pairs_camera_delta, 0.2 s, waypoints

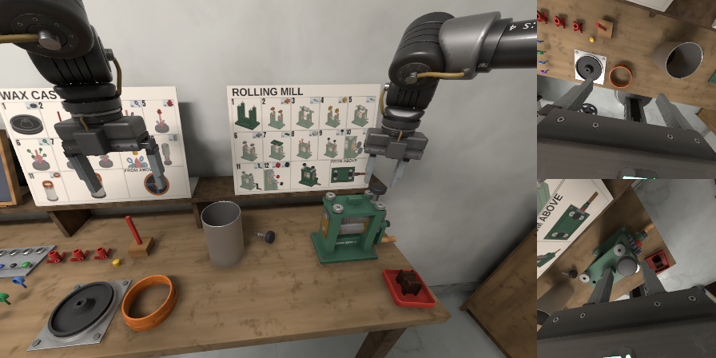R 278 2 497, 0 85 52, 94 18 -29, 48. L -268 8 381, 0 86 52, 100 -5 8, 110. Base. Camera 497, 0 -85 -52

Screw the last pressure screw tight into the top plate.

R: position x=-21 y=-15 z=-8 rotation rx=-1.0 ry=-8.1 rz=-4.9 | L: position x=+0 y=+0 z=+0 rotation rx=+0.0 ry=+0.0 rz=-0.1
